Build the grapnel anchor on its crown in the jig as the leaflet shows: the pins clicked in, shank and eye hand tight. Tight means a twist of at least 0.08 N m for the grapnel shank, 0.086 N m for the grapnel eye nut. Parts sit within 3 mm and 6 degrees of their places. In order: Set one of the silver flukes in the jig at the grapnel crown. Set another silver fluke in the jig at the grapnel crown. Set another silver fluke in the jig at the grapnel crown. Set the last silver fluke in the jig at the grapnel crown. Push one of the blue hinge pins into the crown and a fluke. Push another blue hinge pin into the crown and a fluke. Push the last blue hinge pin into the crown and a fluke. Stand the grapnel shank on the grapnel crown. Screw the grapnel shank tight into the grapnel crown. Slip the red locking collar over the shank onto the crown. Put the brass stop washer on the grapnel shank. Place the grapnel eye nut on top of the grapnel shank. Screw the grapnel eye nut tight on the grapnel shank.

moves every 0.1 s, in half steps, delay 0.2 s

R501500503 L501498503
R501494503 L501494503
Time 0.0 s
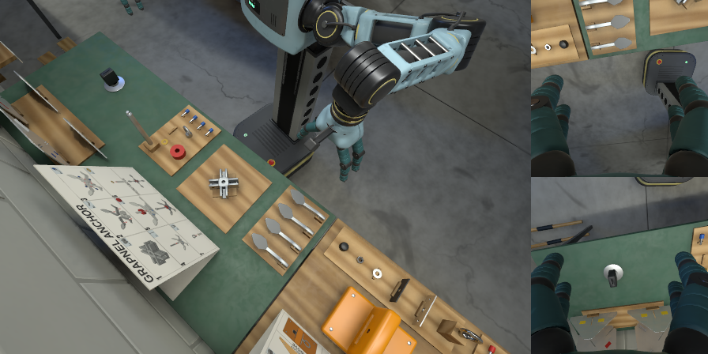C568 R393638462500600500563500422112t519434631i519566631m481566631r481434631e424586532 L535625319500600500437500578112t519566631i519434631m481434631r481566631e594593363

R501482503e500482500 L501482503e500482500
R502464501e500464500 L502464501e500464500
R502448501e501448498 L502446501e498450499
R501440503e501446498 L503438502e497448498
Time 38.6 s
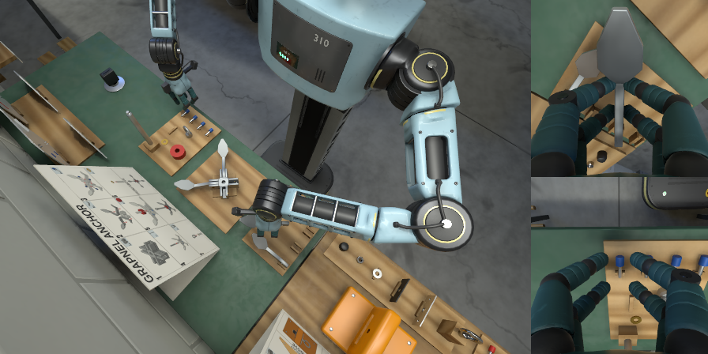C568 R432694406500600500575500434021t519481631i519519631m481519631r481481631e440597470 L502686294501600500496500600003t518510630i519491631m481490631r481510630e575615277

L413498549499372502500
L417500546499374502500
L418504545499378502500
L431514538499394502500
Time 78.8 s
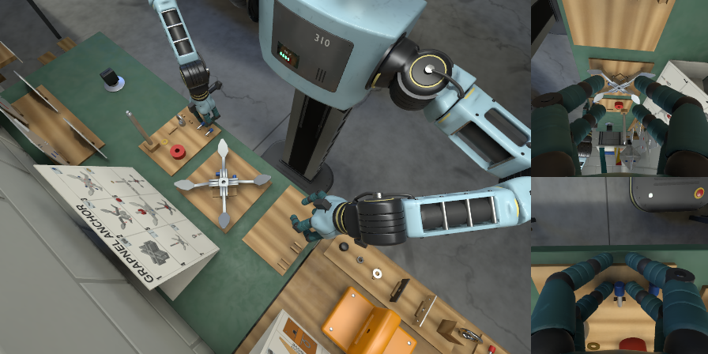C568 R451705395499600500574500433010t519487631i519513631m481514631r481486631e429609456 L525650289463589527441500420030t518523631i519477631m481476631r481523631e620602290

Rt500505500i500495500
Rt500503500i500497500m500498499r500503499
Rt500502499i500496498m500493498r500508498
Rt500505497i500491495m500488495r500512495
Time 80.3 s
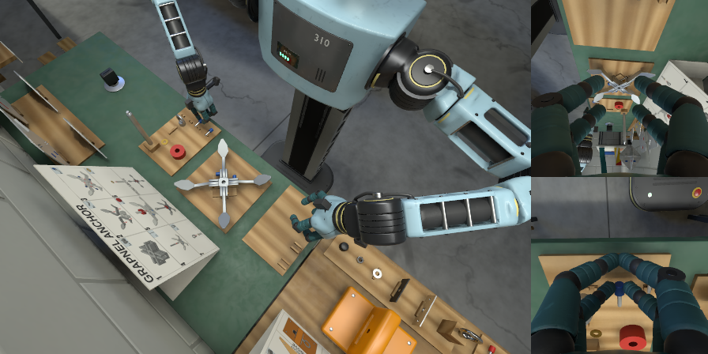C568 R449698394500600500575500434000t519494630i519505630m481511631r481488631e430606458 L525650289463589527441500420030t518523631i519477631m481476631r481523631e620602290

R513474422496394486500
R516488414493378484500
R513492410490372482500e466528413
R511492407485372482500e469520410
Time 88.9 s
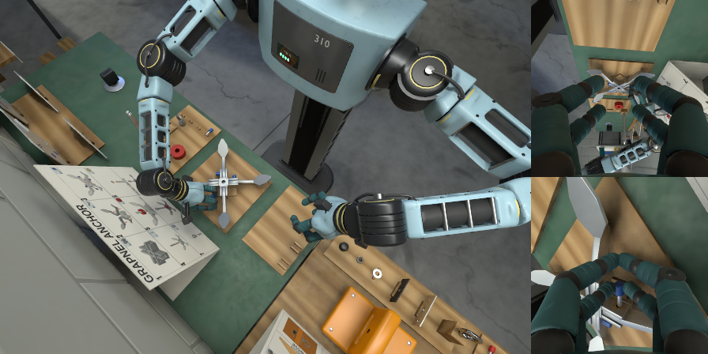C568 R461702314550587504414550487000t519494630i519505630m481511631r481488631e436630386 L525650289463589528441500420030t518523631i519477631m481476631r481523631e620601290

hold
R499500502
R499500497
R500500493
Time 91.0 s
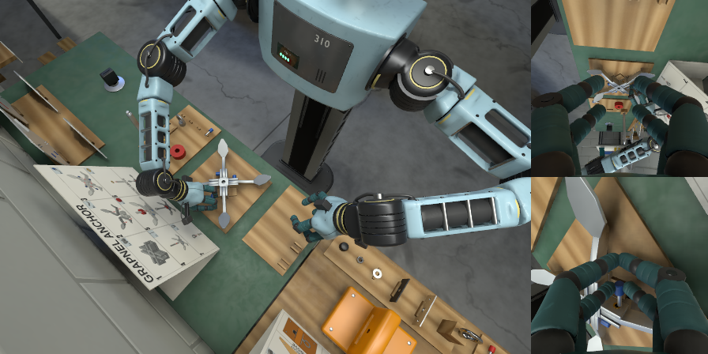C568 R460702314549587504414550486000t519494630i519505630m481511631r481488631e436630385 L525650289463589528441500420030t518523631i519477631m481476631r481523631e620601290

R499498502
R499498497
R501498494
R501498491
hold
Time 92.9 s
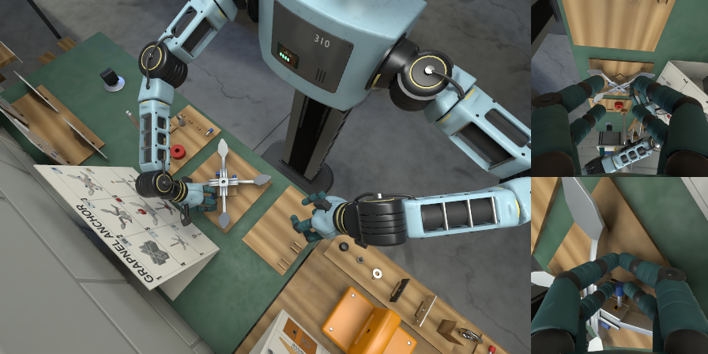C568 R460702314550586504414550488000t519494630i519505630m481511631r481488631e437631384 L525650289463589528441500420030t518523631i519477631m481476631r481523631e620601290

hold
hold
hold
R499498502
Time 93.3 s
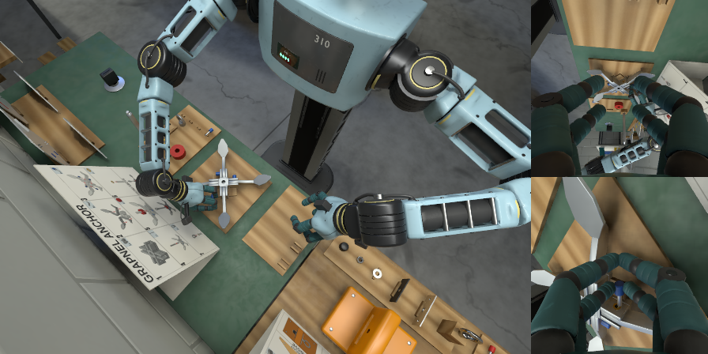C568 R460702314550586504414550488000t519494630i519505630m481511631r481488631e436631385 L525650289463589528441500420030t518523631i519477631m481476631r481523631e620601290

R499498497
R501498494
R501498491
hold
hold
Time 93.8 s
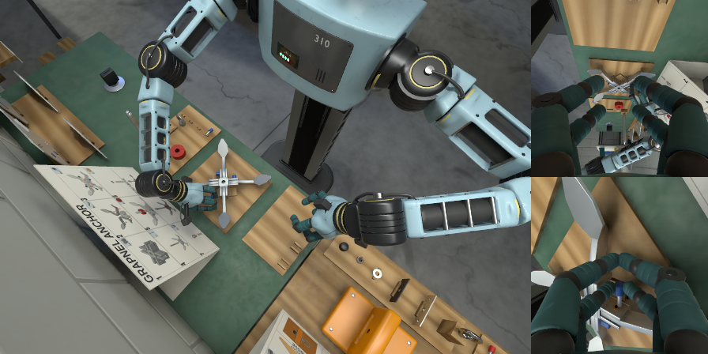C568 R460702314550586504414550488000t519494630i519505630m481511631r481488631e437631384 L525650289463589527441500420030t518523631i519477631m481476631r481523631e620601290

R502500501
hold
hold
hold
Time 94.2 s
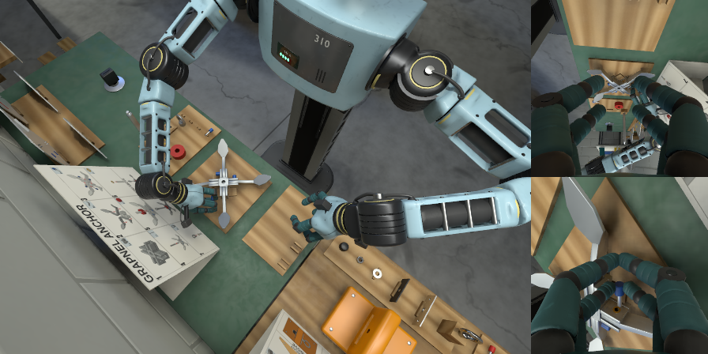C568 R460702313550586504414550488000t519494630i519505630m481511631r481488631e438631383 L525650289463589528441500420030t518523631i519477631m481476631r481523631e620601290

R502498504
R503496506
R502496508499498502500
R501498510
R499498509
R499498509
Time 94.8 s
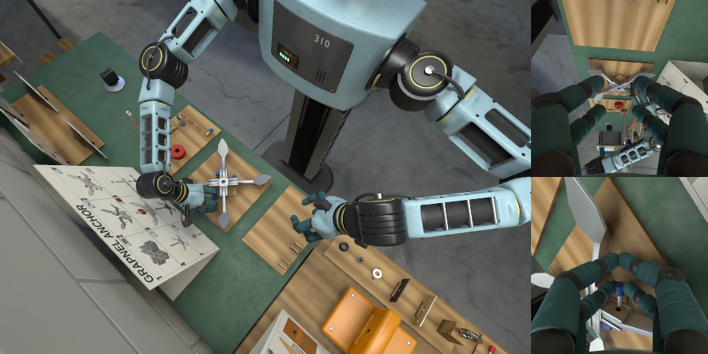C568 R461702313550587504414550487000t519494630i519505630m481511631r481488631e437631384 L525650289463589528441500420030t518523631i519477631m481476631r481523631e620601290

R498498511
R498500511
R499500509
hold
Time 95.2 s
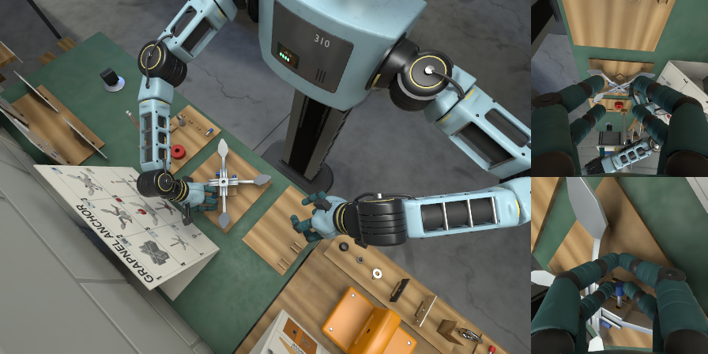C568 R461702314549587504414550487000t519494630i519505630m481511631r481488631e436630385 L525650289463589528441500420030t518523631i519477631m481476631r481523631e620601290

hold
R498498499503508499500
R498498492507514500500
hold
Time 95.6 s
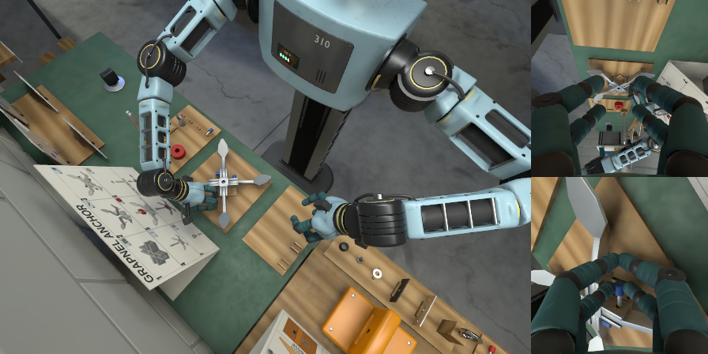C568 R461702314550587504414550487000t519494630i519505630m481511631r481488631e436631386 L525650289463589528441500420030t518523631i519477631m481476631r481523631e620601290

R499500497
R500500504500502500500
R499500509
R500498512
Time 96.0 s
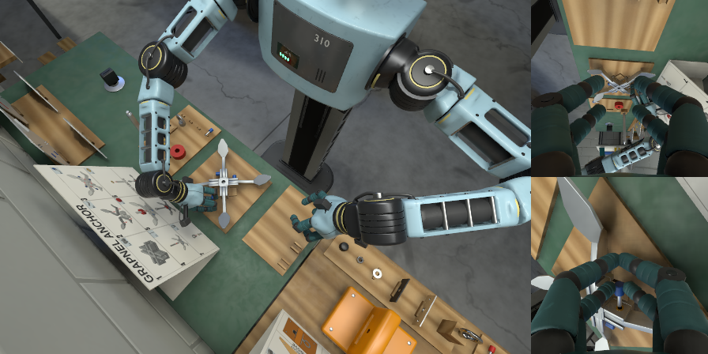C568 R460702313550587504414550494000t519494630i519505630m481511631r481488631e437630384 L525650289463589527441500420030t518523631i519477631m481476631r481523631e620601290

R500498512
R499498509
hold
hold
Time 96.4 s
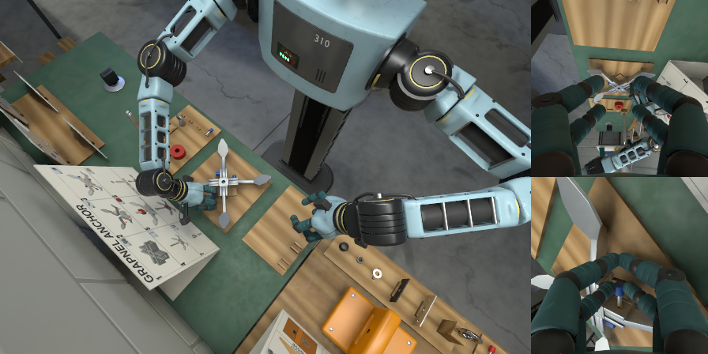C568 R460702314550587504414550494000t519494630i519505630m481511631r481488631e436631386 L525650289463589528441500420030t518523631i519477631m481476631r481523631e620601290

hold
R500500507
R500500512
R499500513
R499498513
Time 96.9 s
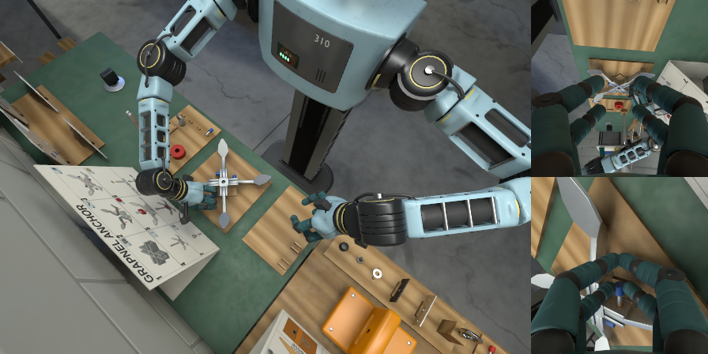C568 R460702315550587504414550494000t519494630i519505630m481511631r481488631e436631386 L525650289463589528441500420030t518523631i519477631m481476631r481523631e620601290

R498498511
hold
hold
hold
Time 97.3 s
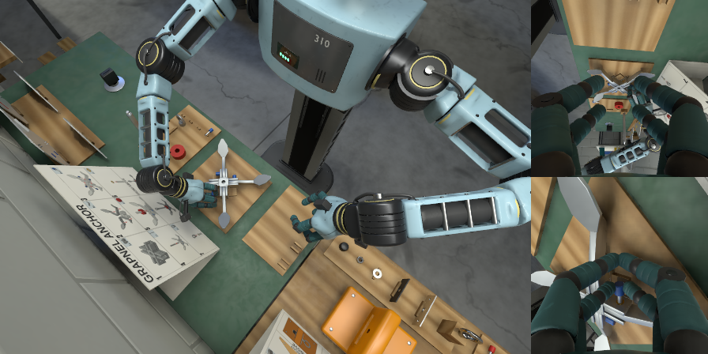C568 R460702316550587504414550494000t519494630i519505630m481511631r481488631e435631388 L525650289463589528441500420030t518523631i519477631m481476631r481523631e620601290

Rt500512494i500482489m500477488r500523488
Rt500519489i500472480m500467479r500533479
R500500507t500520488i500470478m500466477r500535477
R500500512m500466477
R501500514
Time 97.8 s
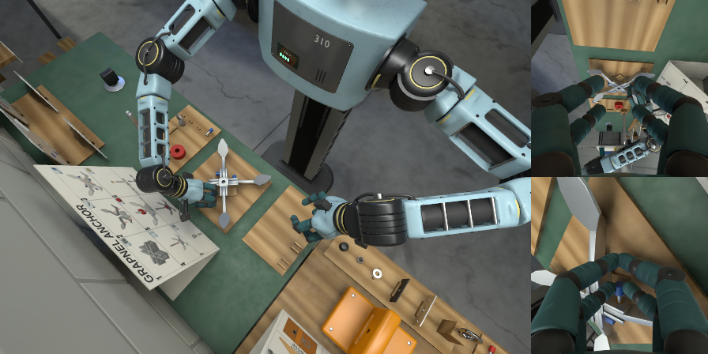C568 R460702317550586504414550494000t519495629i519504630m481511631r481489631e435631388 L525650289463589528441500420030t518523631i519477631m481476631r481523631e620601290

R500500516
R500500516
R499500518
R501500519
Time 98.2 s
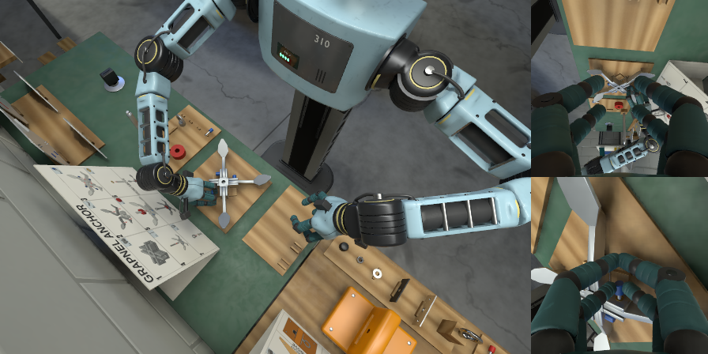C568 R460702318550587503414550494000t519495629i519504630m481510631r481489631e434631389 L525650289463589528441500420030t518523631i519477631m481476631r481523631e620601290

R500502521e492494509
R501502519
hold
hold
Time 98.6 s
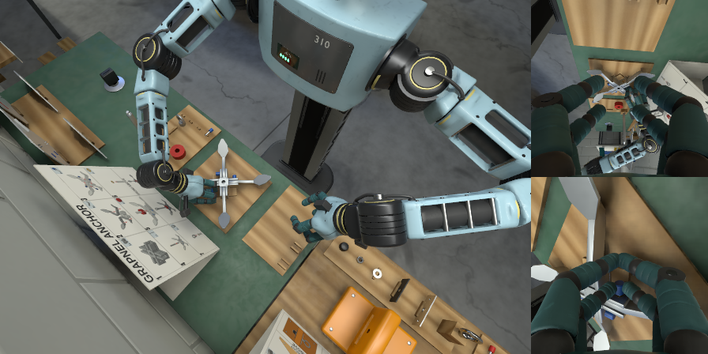C568 R460702320550587503414550494000t519495629i519504630m481510631r481489631e432630391 L525650289463589528441500420030t518523631i519477631m481476631r481523631e620601290

hold
Ri500471479r500533478
Rt500512493i500480487m500475485r500525486
R501500505t500498499i500498497m500493496r500507496
R501500503t500488502i500512501m500506500r500494500
R501496487t500488502i500514502m500508500r500492500
R497486470m500508500r500492500
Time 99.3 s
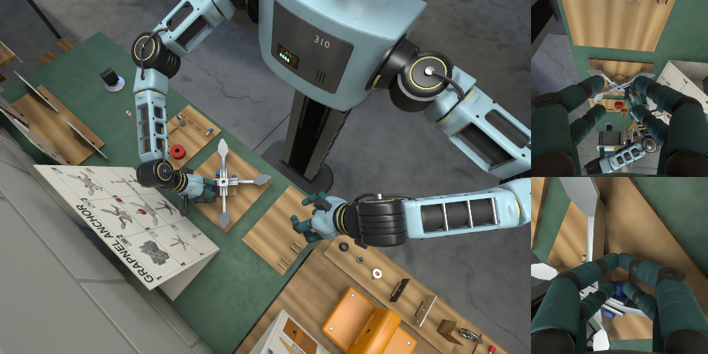C568 R460702320550587503414550494000t519494629i519505629m481511631r481489631e432630392 L525650289463589528441500420030t518523631i519477631m481476631r481523631e620601290

R484456465503508502500m500505500
R470428476511522504500m500502500r500498500
R471412494528552512500
R480416514542582515500m500499500r500501500
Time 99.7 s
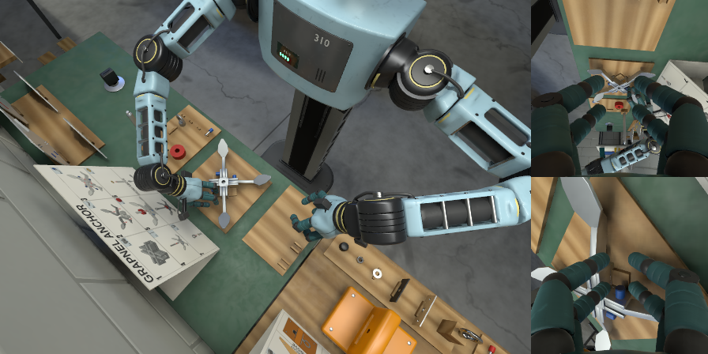C568 R459699316550586504414550496019t519482631i519517631m481519631r481481631e434629387 L525650289463589527441500420030t518523631i519477631m481476631r481523631e620601290

R490438545550602518500
R493464570552612519500
R495484592552618519500
R496492602550620518500
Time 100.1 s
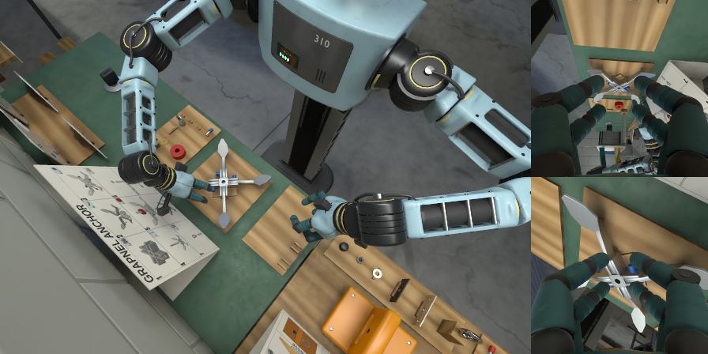C568 R455685317544590502418539542020t519482631i519518631m481519631r481481631e428621391 L525650289463589528441500420030t518523631i519477631m481476631r481523631e620601290

R497496607546622516500
R497496607544622516500
R497496607541624517500
R496498606538624518500
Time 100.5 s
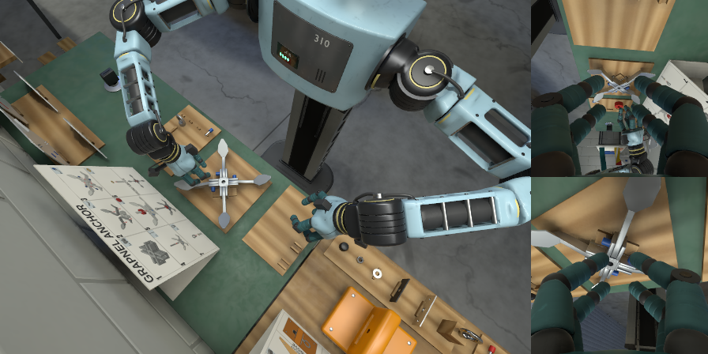C568 R453683334534594501469510594020t519482631i519518631m481518631r481481631e421617407 L525650289463589528441500420030t518523631i519477631m481476631r481523631e620601290

R496498606534626518500
R497498607530626515500
R497498607528626516500e511476592
R498500606525628517500e516474591
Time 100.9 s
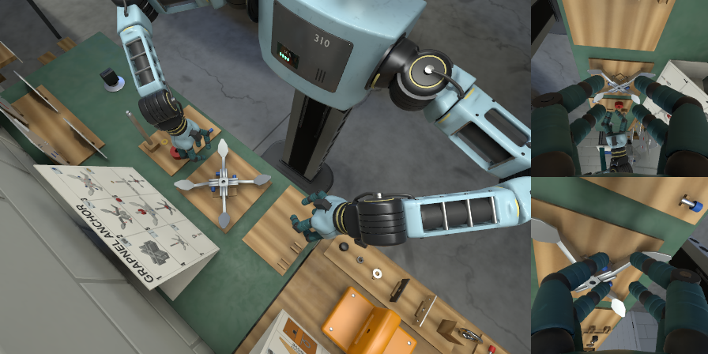C568 R452682352523597500544489589020t519482631i519518631m481518631r481481631e419613425 L525650289463589528441500420030t518523631i519477631m481476631r481523631e620601290

R500506599520628517500
R505516594516628516500
R508534577512628514500
R512550558510626515500
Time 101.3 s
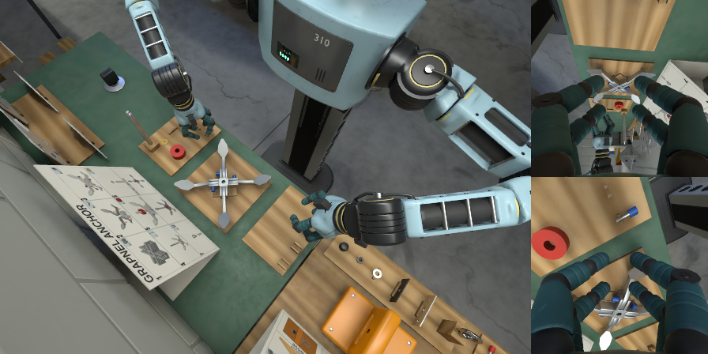C568 R451682371513599500595488528020t519482631i519518631m481518631r481481631e422609442 L525650289463589528441500420030t518523631i519477631m481476631r481523631e620601290

R519556546506610513500
R527550537503588511500
R524532526500554507500
R514514513501526503500
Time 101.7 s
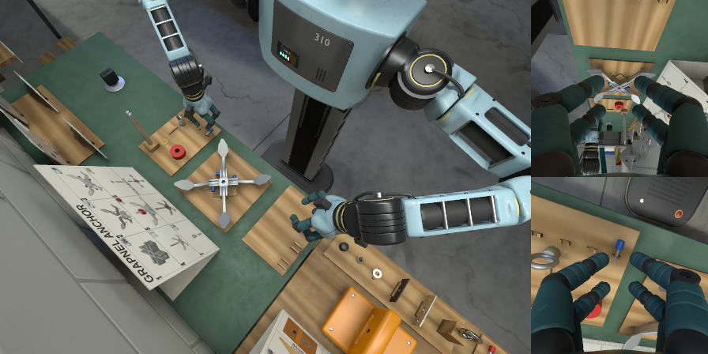C568 R453690383503600500589497454020t519482631i519518631m481518631r481481631e426609450 L525650289463589527441500420030t518523631i519477631m481476631r481523631e620601290

hold
hold
hold
R508518510500500500500
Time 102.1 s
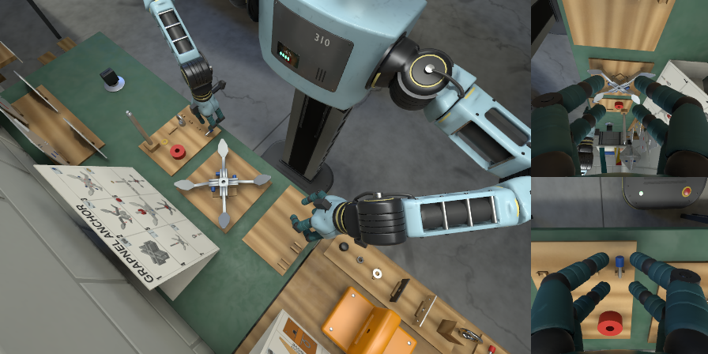C568 R456694386500600500575500434020t519482631i519518631m481518631r481481631e426611450 L525650289463589527441500420030t518523631i519477631m481476631r481523631e620601290

R515534518500502500500
R517544519
R512542514499502502500
R508538510
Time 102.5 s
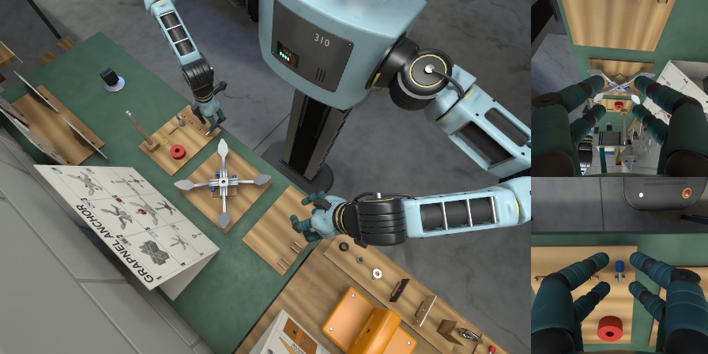C568 R457697387500600500575500433020t519482631i519518631m481518631r481481631e426612450 L525650289463589528441500420030t518523631i519477631m481476631r481523631e620601290

R504532505e495510485
R502522504
hold
hold
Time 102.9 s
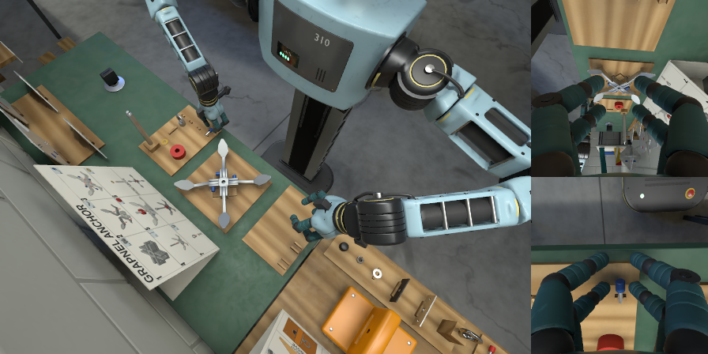C568 R458704389500600500574500433020t519482631i519518631m481518631r481481631e426614448 L525650289463589527441500420030t518523631i519477631m481476631r481523631e620601290

hold
Rt500505500i500495500m500496501r500504501
Rm500496500
Rt500505500i500494500m500495500r500504500
Rt500505500i500494500m500494500r500506500
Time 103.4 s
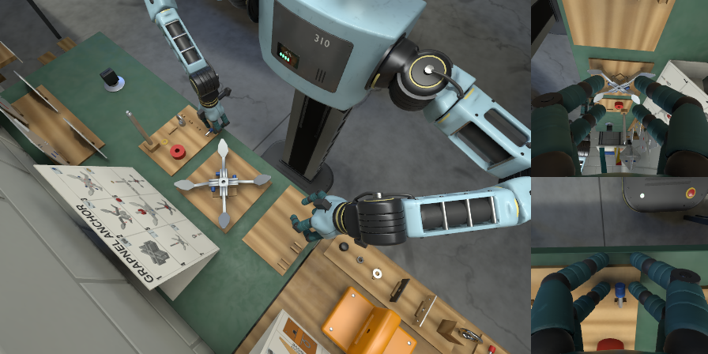C568 R458705389500600500574500433019t519483631i519518631m481518631r481482631e426614448 L525650289463589527441500420030t518523631i519477631m481476631r481523631e620602290

Rt500505500i500495500m500495500
Rt500505500i500494500m500495500r500506500
Rt500505500i500494500m500499500r500501500
Rt500505500i500495500
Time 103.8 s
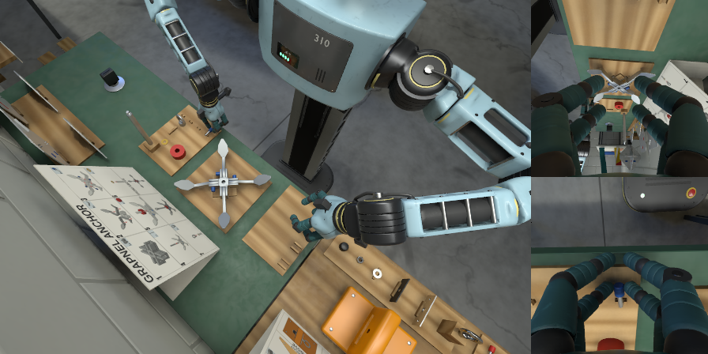C568 R458705389499600500574500433005t519489631i519511631m481513631r481486632e426614448 L525650289463589527441500420030t518523631i519477631m481476631r481523631e620602290

Rt500502498i500496497m500494497r500507497
Rt500505497i500492495m500489495r500512495
Rt500507496i500488494m500485494r500516494
Ri500489494m500486494r500515494
